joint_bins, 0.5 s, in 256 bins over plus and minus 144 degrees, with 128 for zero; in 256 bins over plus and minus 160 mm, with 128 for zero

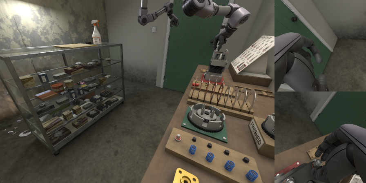R joints -1 25 93 60 -79 -72, 401 -321 1034, 1 0 -100, 34 94 0, 24, tips 15 27 124, 22 66 125, 5 66 125, -11 40 66, -27 38 59. L joints -5 14 126 10 -83 8, 430 315 1196, 0 0 -100, -100 0 0, 13, tips 15 -27 109, 23 -66 110, 5 -43 74, -11 -40 66, -27 -37 59. Torso joints 772. Base. Camera -475 -995 1143, 30 84 -46, 94 -33 1

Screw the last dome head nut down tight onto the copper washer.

128 128 128 128 128 128 40 128 131 128 128 123 128 128 125 128 128 128 128 128 128 128 128 128 128 128 128 128 35 128 128 128 128 128 128 128 128 128 128 128 128 128 128 128 128 128 128 128
